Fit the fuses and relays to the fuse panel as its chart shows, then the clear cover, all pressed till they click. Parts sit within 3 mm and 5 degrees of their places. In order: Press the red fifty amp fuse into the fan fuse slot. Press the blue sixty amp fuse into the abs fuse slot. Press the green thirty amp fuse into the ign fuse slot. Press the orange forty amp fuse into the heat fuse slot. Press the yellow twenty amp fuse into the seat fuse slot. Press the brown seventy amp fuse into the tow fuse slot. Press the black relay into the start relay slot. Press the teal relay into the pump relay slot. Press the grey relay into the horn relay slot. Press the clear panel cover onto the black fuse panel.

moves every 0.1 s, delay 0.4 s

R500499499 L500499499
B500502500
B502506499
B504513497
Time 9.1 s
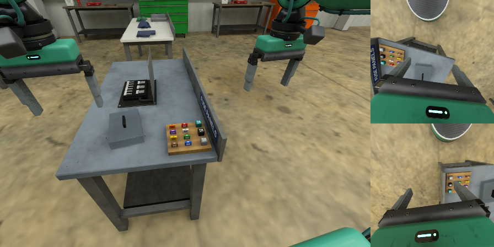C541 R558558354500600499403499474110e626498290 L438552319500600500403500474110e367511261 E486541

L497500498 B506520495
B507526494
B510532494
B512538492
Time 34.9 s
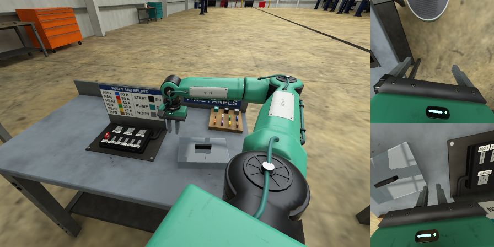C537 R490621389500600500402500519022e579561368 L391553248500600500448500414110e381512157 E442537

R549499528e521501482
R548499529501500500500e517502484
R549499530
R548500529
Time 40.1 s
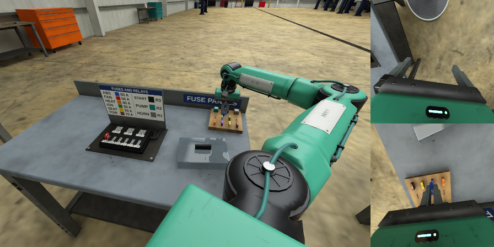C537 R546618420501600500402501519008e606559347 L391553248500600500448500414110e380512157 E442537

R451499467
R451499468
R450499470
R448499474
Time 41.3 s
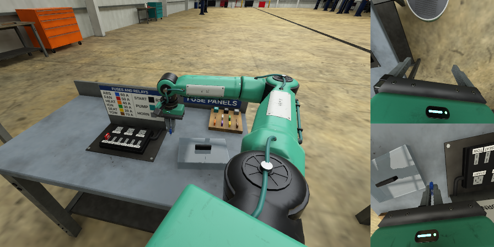C537 R482618387501600500402501519008e576561370 L391553248500600500448500414110e380512157 E442537

R443498504
R443498504
R443499504
R442502504
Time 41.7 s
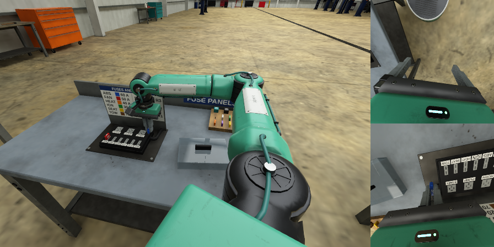C537 R457618388501600500402501519008e553562378 L391553248500600500448500414110e381512157 E442537

R444505504
R454510504
R468514503
R484516501
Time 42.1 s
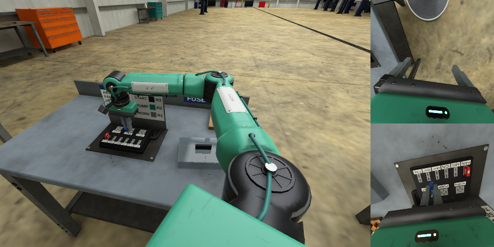C537 R433618390501600499402501519008e529563381 L392553248500600500448500414110e381512157 E442537

R496515500
R501511500
R501508500
hold
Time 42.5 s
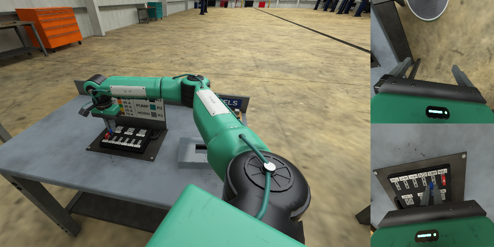C537 R416623391501600500402501519008e510565378 L392553248500600500448500414110e381512157 E442537

hold
hold
hold
hold
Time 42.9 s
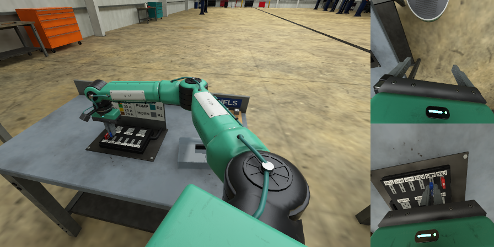C537 R416628391500600500402500519008e508567378 L392553248500600501448500414110e381512157 E442537

hold
R502499499
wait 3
R500502498
R500505498
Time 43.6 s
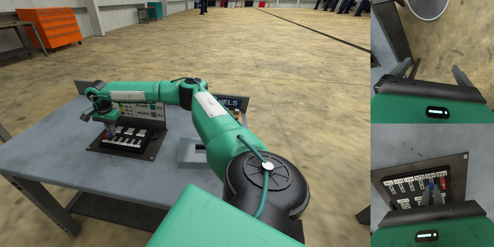C537 R416628391500600500402500519008e509567378 L392553248500600500448500414110e381512157 E442537

R501508498
R501509499
R501511499
R501513499
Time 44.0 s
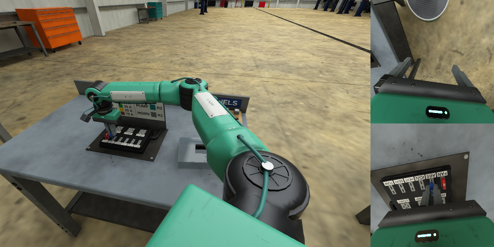C537 R416629391500600500402500519008e509567378 L392553248500600500448500414110e381512157 E442537

R501515499
R501518499
R501518499
hold
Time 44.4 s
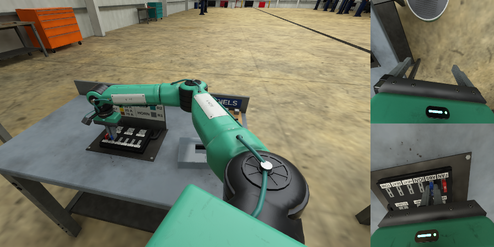C537 R416632391500600500402500519008e508569378 L392553248500600501448500414110e381512157 E442537

hold
R502507499
R502500499499500500511
R502499499
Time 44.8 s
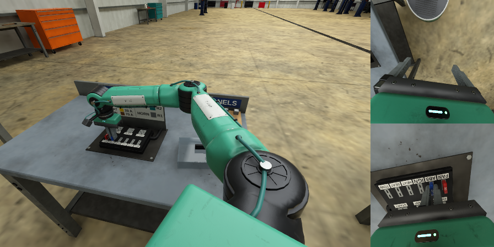C537 R415634392500600500402500519008e507570379 L391553248500600501448501414110e380512158 E442537

R501497499500500500500
hold
R501494498
R502485499e500492500
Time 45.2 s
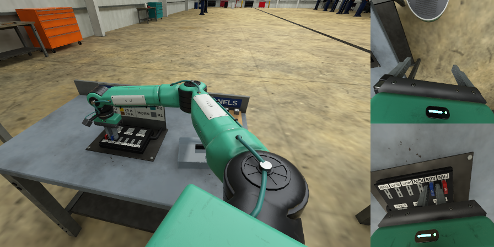C537 R416634391500600500402500519019e508570378 L391553248500600500448500414110e381512157 E442537

R505474499e504487501
R522471497
R541475495
R553484495
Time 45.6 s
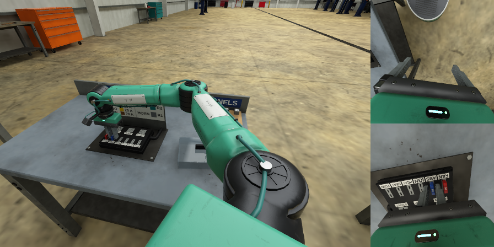C537 R416632391500600500402500519019e508569378 L392553248500600501448500414110e381512157 E442537

R556491494
R557497494
R557499494
R557500494
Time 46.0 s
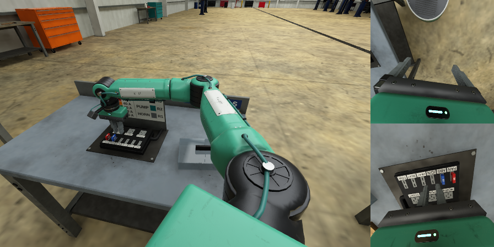C537 R425624390500600500402500519019e518566380 L392554248500600500448500414110e381512157 E442537

R558500493
R558499494
R557499495
R556499497
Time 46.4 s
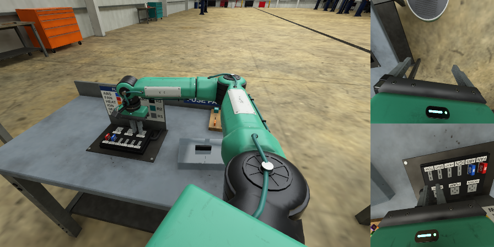C537 R450622389500600500402500519019e540565380 L392554248500600500448500414110e381512157 E442537

R555499500500500500503
R556499505e546498477
R555499510e543499476
R554499516e537498477
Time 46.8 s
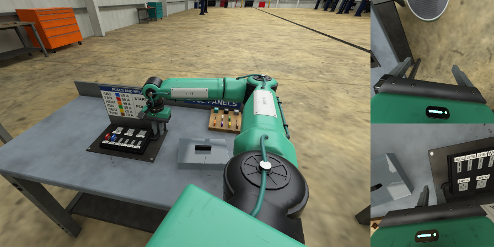C537 R471622387500600500402500519019e564563375 L392554248500600500448500414110e380512157 E442537

R552499521500500499503e533497478
R549500525
R547499529
R545499531
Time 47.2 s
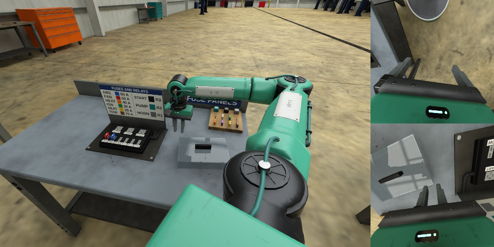C537 R496620391500600500402500519022e584560366 L391553248500600501448500414110e381512157 E442537

R546499533
R545499533e511501490
R545498534e507502493
R544498533e505501495
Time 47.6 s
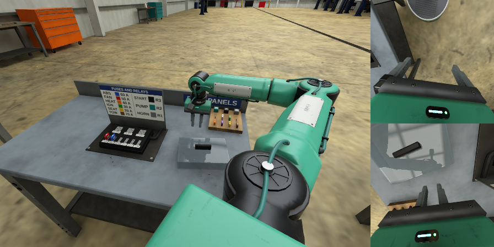C537 R516621403500600500402500519025e596559357 L391553248500600500448500414110e380512157 E442537

R545499533e502500498
R545500533
R545501533
R544505532
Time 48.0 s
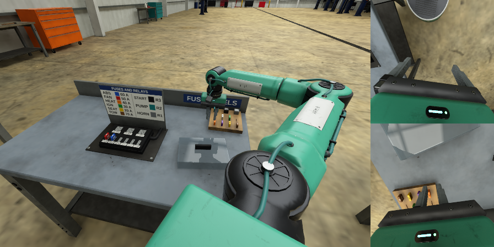C537 R535621417500600500402500519025e601559352 L391553248500600500448500414110e380512157 E442537

R541509530
R528515521
R514517510e495505506
R505512502
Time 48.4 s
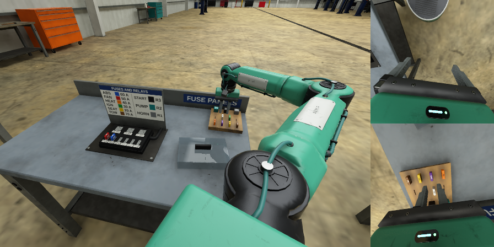C537 R553621431500600499402500519025e601558351 L391553248500600500448500414110e380512157 E442537

hold
hold
hold
hold
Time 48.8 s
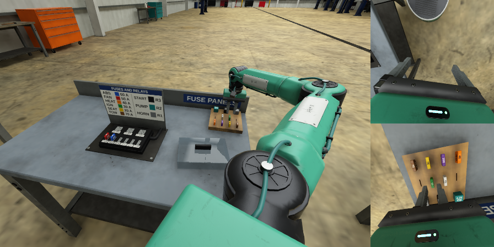C537 R563628439500600499402500519025e599559354 L391553248500600500448500414110e380512156 E442537

hold
R499499499
hold
R499499499
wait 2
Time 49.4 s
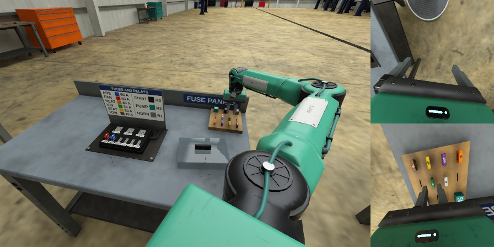C537 R563629439501600500402501519025e599560354 L391553248500600500448500414110e380512157 E442537

hold
R501509498
R501519497
R501521498
R500516498
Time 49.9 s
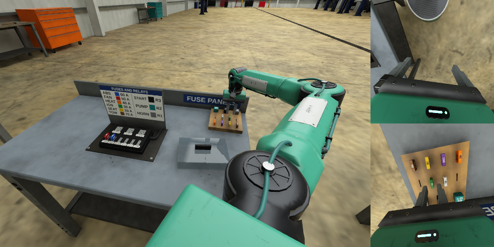C537 R563629439500600500402501519025e599560354 L391553248500600500448500414110e380512157 E442537

R500508498
hold
hold
R501499499500500500476
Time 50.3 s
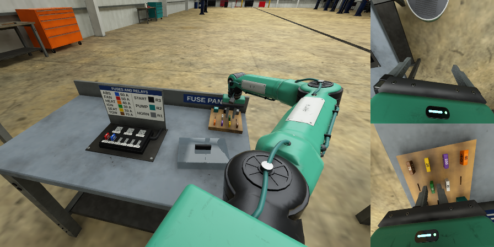C537 R563636439501600500402501519025e598560354 L391553248500600500448500414110e380512157 E442537

hold
hold
hold
hold
hold
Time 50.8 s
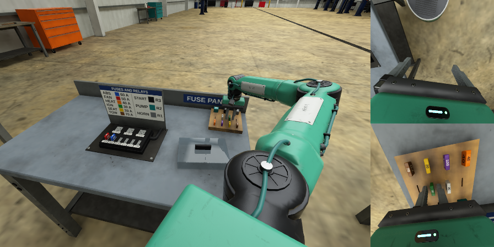C537 R563637439501600500402501519025e598560355 L391553248500600500448500414110e380512157 E442537

R500484498
R498470497
R489459490
R478459481e508501492
R467467473
R458479468
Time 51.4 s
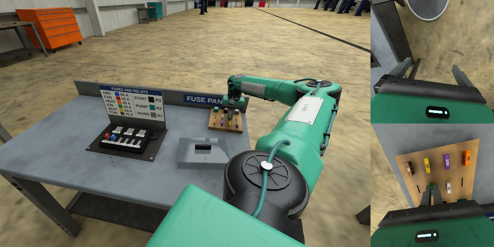C537 R563636439501600500402501519008e598559354 L391553248500600500448500414110e380512157 E442537

R454489465
R454495464
R454498463e497504504
R454499463
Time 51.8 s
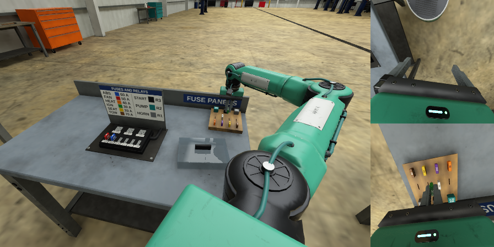C537 R555620433501600500402500519008e601559351 L391553248500600500448500414110e380512157 E442537

R453499463
R454500464
R453499464
R454499465
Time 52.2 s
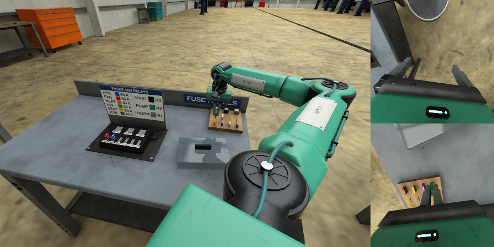C537 R536618418501600500402501519008e602559351 L391553248500600500448500414110e380512157 E442537

R452499466
R451499470
R448499475
R446499480
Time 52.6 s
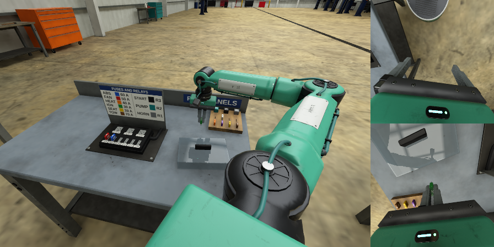C537 R517618404501600500402501519008e597559355 L391553248500600500448500414110e380512157 E442537

R445498486
R444498490
R443499495e447504523 Le500500502
R443499500
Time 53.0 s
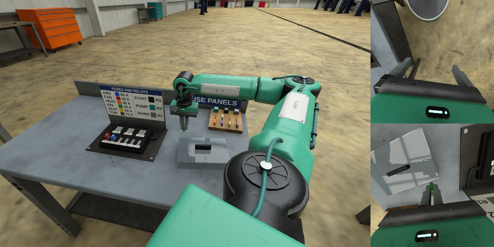C537 R499618392501600500402501519008e586560364 L391553248500600500448500414110e380512157 E442537

R443498502
R443498503
R443498503
R443499503e441500507
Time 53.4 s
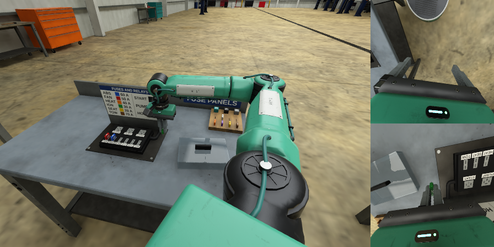C537 R473618387501600500402501519008e566562375 L391553248500600500448500414110e381512157 E442537

R444502503
R446504503
R456510502
R469515501
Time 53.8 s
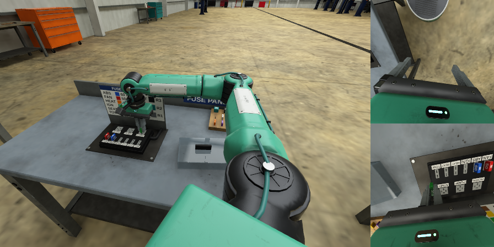C537 R449618388501600499402501519008e542564380 L392553248500600500448500414110e381512157 E442537

R485517501
R496515500
R501511500
R501507499
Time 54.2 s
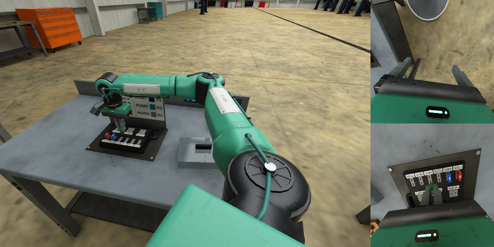C537 R428620389501600500402501519008e521564380 L392553248500600500448500414110e381512157 E442537

R501503499
hold
hold
hold
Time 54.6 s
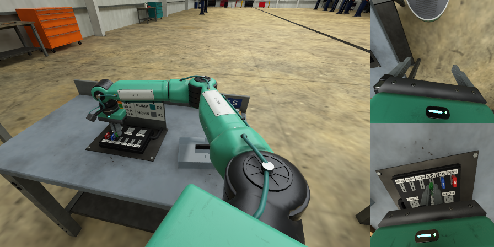C537 R423627389501600500402501519008e516566379 L392553248500600500448500414110e381512157 E442537

hold
hold
R501499499
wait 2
R501502498
R501505498
R501508499
R501509499
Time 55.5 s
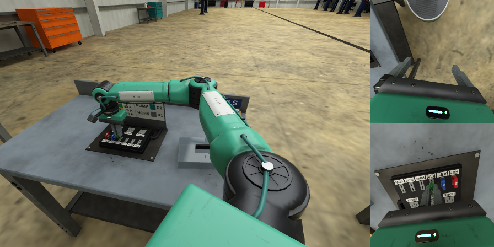C537 R424628389501600500402501519008e517567380 L392553248500600500448500414110e381512157 E442537

R501510499
R502513499
R502515499
R502517499
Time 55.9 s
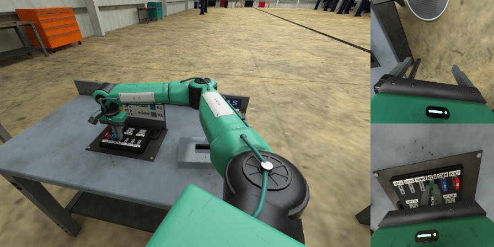C537 R424630389500600500402500519008e517568379 L392553248500600500448500414110e381512157 E442537

R502517499
R502514499
hold
hold
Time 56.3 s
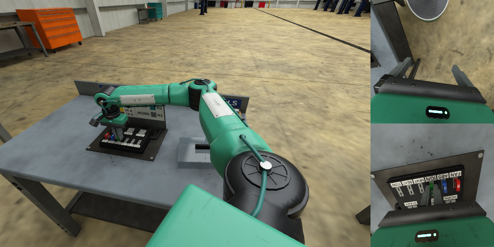C537 R423632390500600501402499519008e516569380 L392553248500600501448501414110e381512157 E442537

R502506499
R502500499500500499511
R502499499
hold
hold
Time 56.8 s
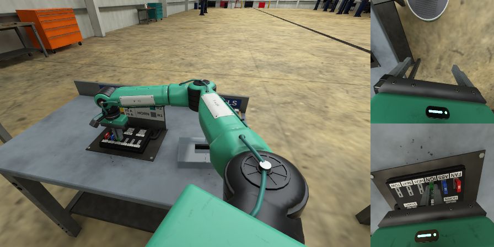C537 R423633390500600500402500519008e516570380 L391553249500600501448501414110e380512158 E442537

R501495498
R501485499
R505473499
R523470497
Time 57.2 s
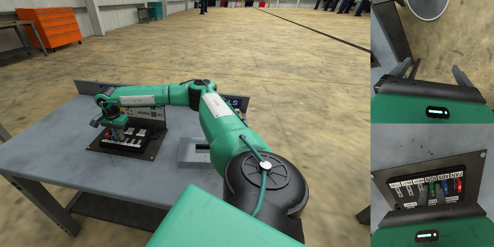C537 R424633389501600500402501519019e517569379 L392552248500600500448500414110e381512157 E442537

R542476495
R555485495e550490502
R558492495
R558497495499500500500
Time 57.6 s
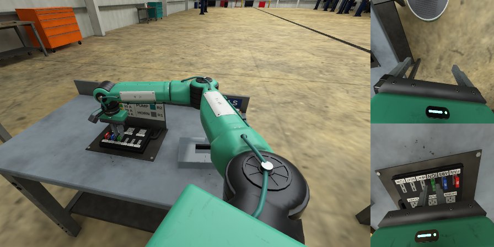C537 R425626389500600500402500519019e518567380 L392553248500600500448500414110e381512157 E442537

R557499495
R557499495
R557499495500500500503
R558500497
